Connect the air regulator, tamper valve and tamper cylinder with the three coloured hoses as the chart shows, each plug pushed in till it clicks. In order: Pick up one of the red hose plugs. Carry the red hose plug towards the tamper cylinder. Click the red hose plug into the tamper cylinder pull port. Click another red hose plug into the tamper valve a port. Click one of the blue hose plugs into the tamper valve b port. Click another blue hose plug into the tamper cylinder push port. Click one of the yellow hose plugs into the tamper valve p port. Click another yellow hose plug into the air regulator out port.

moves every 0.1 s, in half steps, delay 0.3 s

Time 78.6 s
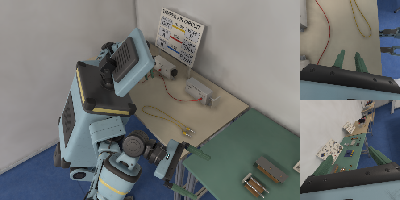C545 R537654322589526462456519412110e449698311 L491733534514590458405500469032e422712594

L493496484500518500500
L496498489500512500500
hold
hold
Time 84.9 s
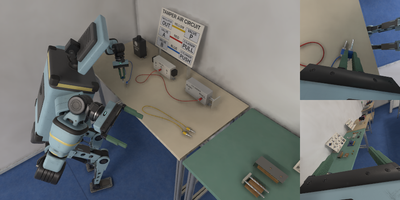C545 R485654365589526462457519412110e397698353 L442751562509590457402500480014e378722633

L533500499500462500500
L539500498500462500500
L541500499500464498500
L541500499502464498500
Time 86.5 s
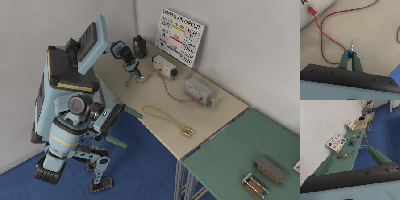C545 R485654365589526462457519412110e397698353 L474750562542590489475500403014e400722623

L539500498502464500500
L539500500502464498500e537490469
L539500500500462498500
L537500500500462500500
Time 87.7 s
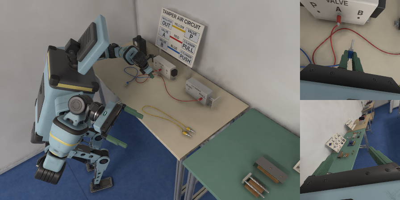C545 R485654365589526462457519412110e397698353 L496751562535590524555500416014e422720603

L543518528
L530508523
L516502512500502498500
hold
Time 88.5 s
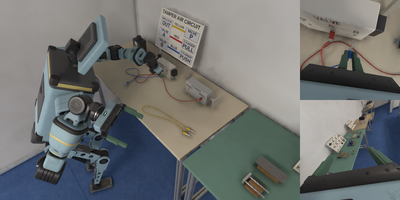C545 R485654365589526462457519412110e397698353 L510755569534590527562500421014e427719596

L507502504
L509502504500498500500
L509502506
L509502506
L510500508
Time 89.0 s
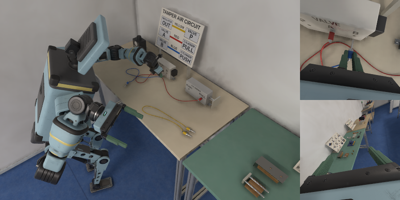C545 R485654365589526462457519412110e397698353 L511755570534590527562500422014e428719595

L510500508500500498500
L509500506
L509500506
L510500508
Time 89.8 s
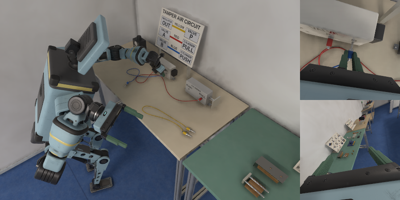C545 R485654365589526462457519412110e397698353 L515755572534590527562500422014e429718594

L514502513
L512500511
L514500511
L517502514
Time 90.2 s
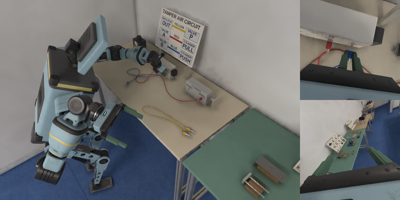C545 R485654365589526462457519412110e397698353 L517756574534590528562500422014e429718593

L519502516
L521502519
L517502516500500498500
hold
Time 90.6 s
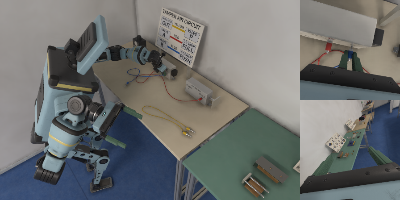C545 R485654365589526462457519412110e397698353 L518755575534590528562501422014e430717591

L507502508
L503502505
L500502502
L496502499
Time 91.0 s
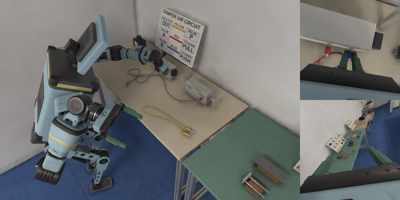C545 R485654365589526462457519412110e397698353 L519755575534590527562500422014e430717591

hold
hold
L496500499500500500500
hold
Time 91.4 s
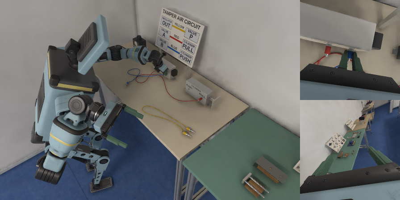C545 R485654365589526462457519412110e397698353 L519756575535590528562500422014e430717592

hold
L500500500500500500500
hold
hold
hold
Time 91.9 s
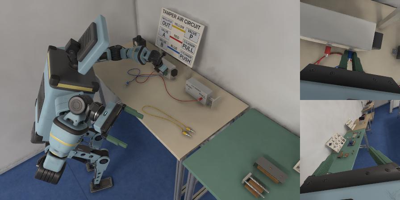C545 R485654365589526462457519412110e397698353 L519756575535589528562500421014e430717592

L498500500500500500518
hold
hold
hold
L498494500
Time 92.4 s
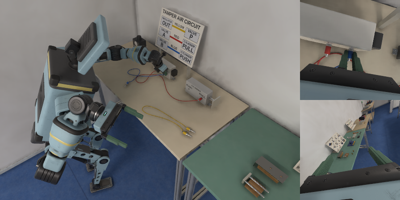C545 R485654365589526462457519412110e397698353 L519756575535589528562500421028e430717592

L491478494
L478460487
L456450484500502502500
L446454486500510502500
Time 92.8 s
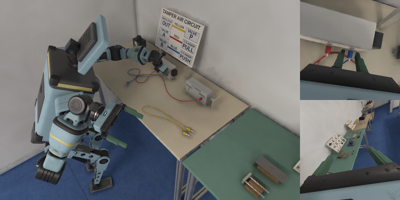C545 R485654365589526462457519412110e397698353 L519755575535589528562500421032e430717592

L459472489500522500500
L481492494500532502500
L491502496500538502500
L490500498500540500500
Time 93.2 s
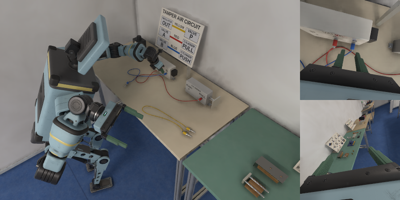C545 R485654365589526462457519412110e397698353 L510745572537589526558500418032e425714600

L482500498500538500500
L474502496500538502500
L470504496500538502500
L470502498500538500500
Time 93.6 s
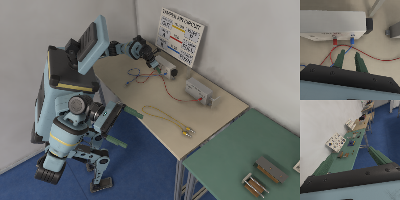C545 R485654365589526462457519412110e397698353 L507745571542589515533500406032e421715606

L470500498498538500500
L470500498498538502500
L470502498500538502500
L470502498500538500500
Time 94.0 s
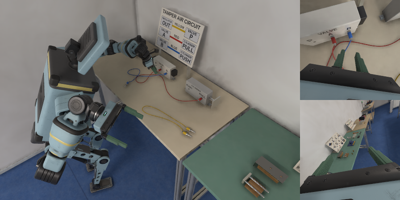C545 R485654365589526462457519412110e397698353 L501745571544590505509501400032e416717611

L468502497500538500500
L468502497500538500500
L468502497500538500500
L467502499500538502500
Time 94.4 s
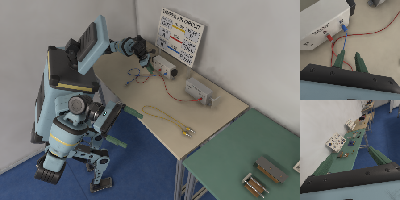C545 R485654365589526462457519412110e397698353 L495745570543590492480501402032e410718617

L467500499500538502500
L467500499500538500500
L466502497500538500500
L465502499500538502500
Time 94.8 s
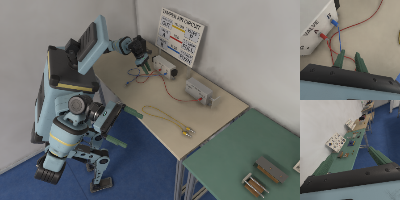C545 R485654365589526462457519412110e397698353 L488746569539590480453501412032e404720621

L465500499498538502500
L465500499498538500500
L465502499500538500500
L467502499500538500500
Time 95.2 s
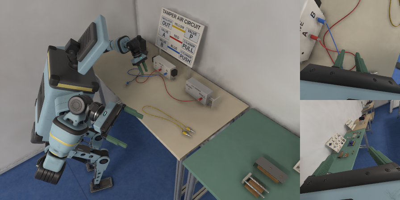C545 R485654365589526462457519412110e397698353 L480746569532590470430501429032e400720624

L467502499500538500500
L465502499500538502500
L465500501500538502500
L465500501500538500500
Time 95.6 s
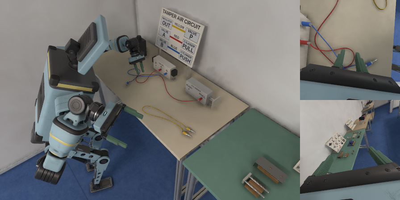C545 R485654365589526462457519412110e397698353 L472746569521590461411501455032e396722626

L465502501500538500500
L465502501500538500500
L465500503500538500500
L465500503500538500500
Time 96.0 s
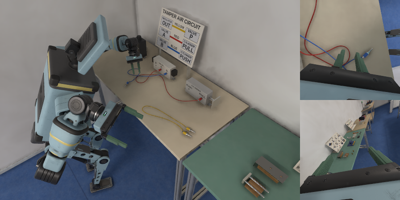C545 R485654365589526462457519412110e397698353 L466746568510590457402501478032e395722626

L465502503502538502500e500494502
L467502501502536502500
L471500502500532500500
L475500501500528500500
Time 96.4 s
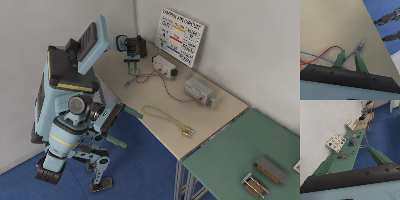C545 R485654365589526462457519412110e397698353 L458746569498590456400501507032e394722627

L483500502500520500500
L490502500500512500500
L494502501
hold
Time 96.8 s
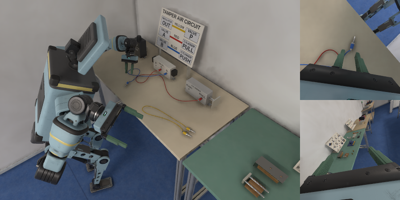C545 R485654365589526462457519412110e397698353 L451747569487590459405501531032e394722627

hold
hold
hold
L499516494
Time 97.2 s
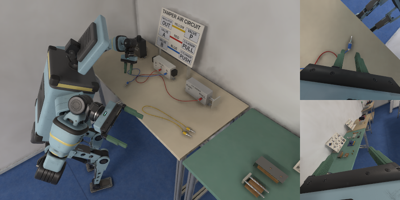C545 R485654365589526462457519412110e397698353 L450747569485590459407501536032e394722627

L497536487500502502500
L492554480
L491564476
L491558476
L492546480
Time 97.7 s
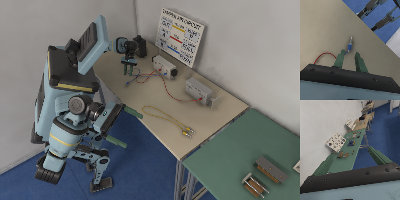C545 R485654365589526462457519412110e397698353 L449754567484590459407500537032e393725626

L495530487
L497518493
L499508496
hold
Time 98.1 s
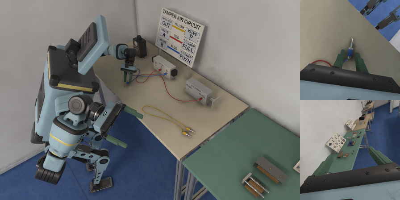C545 R485654365589526462457519412110e397698353 L448764562484590459407500537032e392730625

hold
L500500500500500500468
hold
hold
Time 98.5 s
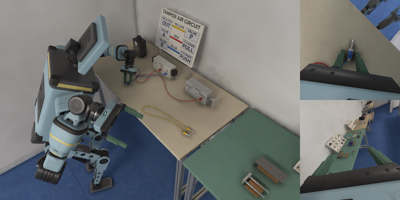C545 R485654365589526462457519412110e397698353 L447765562484590459407500537032e392731625

hold
hold
hold
L502482500
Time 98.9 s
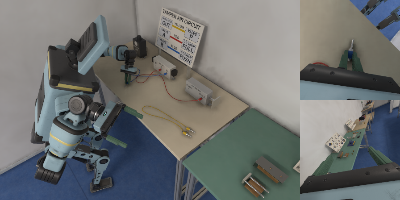C545 R485654365589526462457519412110e397698353 L447765562484590459407500537013e392731625

L503460497
L511442476
L523436452e552472476
L534444430e567474463
L537460422e569482454
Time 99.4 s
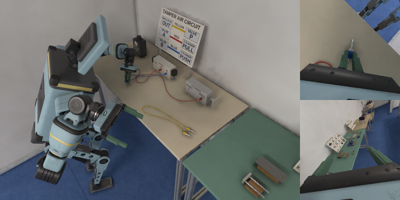C545 R485654365589526462457519412110e397698353 L448758560484590459407500536013e395728624

L534470426e563486452
L530476439
L520482453
L515488468
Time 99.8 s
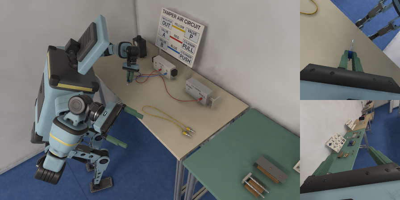C545 R485654365589526462457519412110e397698353 L456748545484590460407499537013e410723615

L507494485
hold
hold
hold
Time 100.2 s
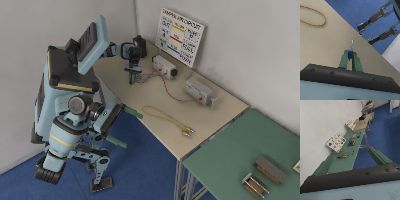C545 R485654365589526462457519412110e397698353 L460745537484590459407500537013e416722610

L500500500 B501499500
B502497502
B503493504
B504489505
B506485506
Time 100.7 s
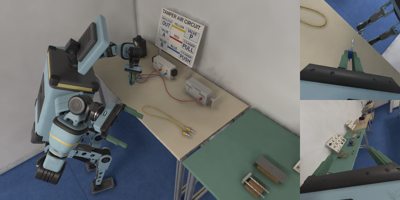C545 R485654365589526462457519412110e397698353 L460745537484590459407500537013e416722610

B508482508
B510479511
B512476512
B513473513
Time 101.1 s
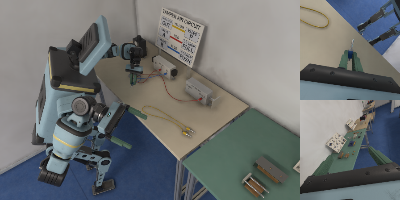C545 R490654363589526463458519411110e402698350 L462745535485590459406500535013e417722608

B513470514
B514468516
B516466517
B517465517
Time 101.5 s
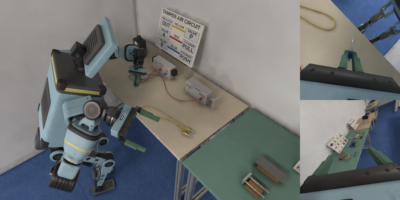C545 R505654360591526467462519410110e419698342 L470745530486590458405500531013e423722600

B517463517
B517462518
B518462519
B518461519
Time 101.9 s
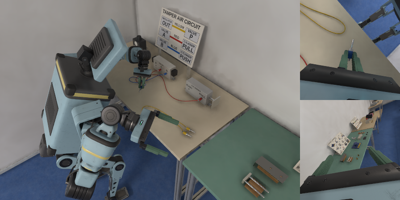C545 R520654356592526471466519408110e434698336 L478745525488590458404500527013e427722593

B518461519
B518462519
B517463518
B517464518
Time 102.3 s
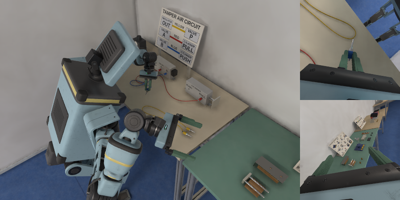C545 R541654353594526476471519406110e455698327 L489745519490590457402500522013e435722584

B516466517
B515467516
B514469515
B513471514
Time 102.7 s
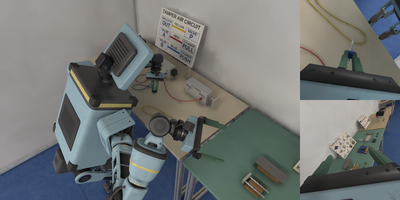C545 R563654350595526482477519405110e482698319 L501745513493590457401500516013e444722574

B512474512
B511478511
B509481509
B507484508
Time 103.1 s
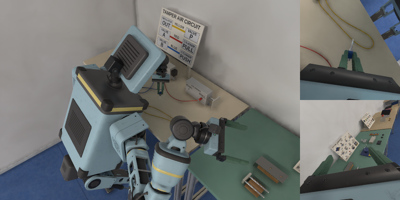C545 R578654349595526486480519404110e495698316 L510745510495590457401500512013e449722569

B506487506
B504491505
B502494503
hold
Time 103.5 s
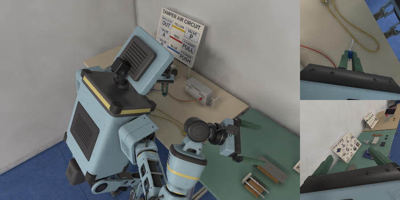C545 R590654349596526489483519403110e509698313 L516745507496590456400500509013e454722564

hold
hold
hold
hold
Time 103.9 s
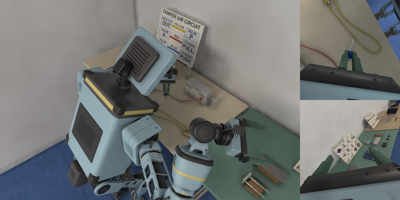C545 R592654349596526490484519403110e511698312 L518745507496590456400500508013e455722564

hold
hold
L502500501500492500500
L506502501500484500500
L511502501500476500500
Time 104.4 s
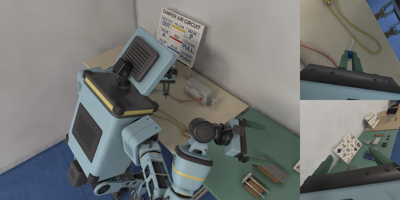C545 R592654349596526490484519403110e511698312 L518745507496590456400500508013e454722564

L512502502500468500500
L512502502500464500500
L512504502500462500500
L514504503500462500500
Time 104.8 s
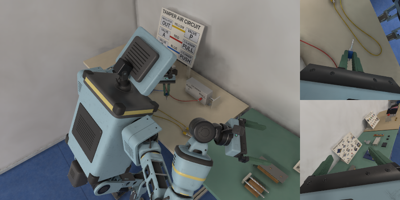C545 R592654349596526490484519403110e511698312 L519745507501590456400500497013e453722564

L514504503501462498500
L514502503501462498500
L512502502500462500500
L514504503500462500500
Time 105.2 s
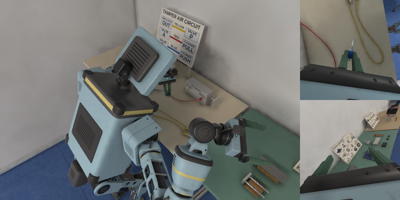C545 R592654349596526490484519403110e511698312 L522746508514590459406500466013e450723566

L513504505500464500500
L513502505500464500500
L511502504500462500500
L511504504500462500500
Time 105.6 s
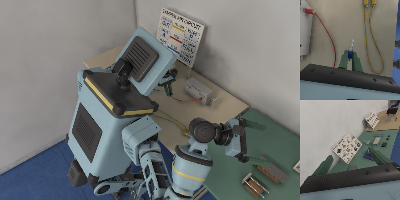C545 R592654349596526490484519403110e511698312 L525747508525590464417500444013e449723566

L513504505502464501500
L513504505502464501500
L511502504500462500500
L510502506500462500500
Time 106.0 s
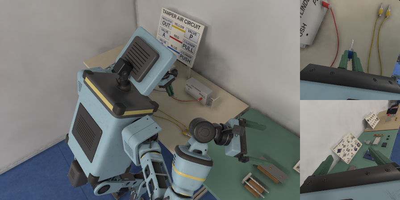C545 R592654349596526490484519403110e511698312 L527748509534590472436500423013e448723567

L512502507500462500500
L510504506502462501500
L510504506502462501500
L510502506501464498500e516492493
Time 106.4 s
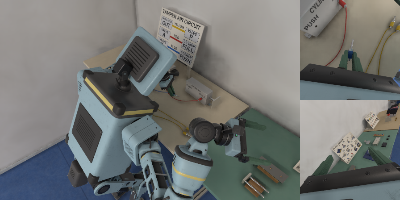C545 R592654349596526490484519403110e511698312 L530748510540590482460500408013e450723566

L508502507500464500500
L508504507500462500500
L508504507500462500500
L508502507500464500500
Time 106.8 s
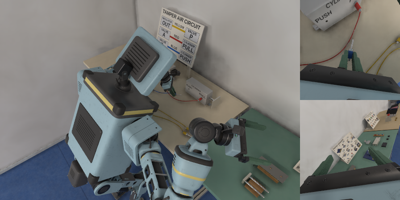C545 R592654349596526489484519403110e511698312 L532749512543590496490500400013e454721564

L508502507502464501500
L506504506502462501500
L506504506500462500500
L506502506500462500500
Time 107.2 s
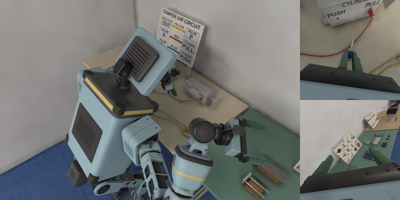C545 R592654349596526489484519403110e511698312 L534750513543590506515499401013e457722562

L506502506502464501500
L510506508502464501500e520484488
L517510511500468500500e519474490
L534518521500480500500e514484492
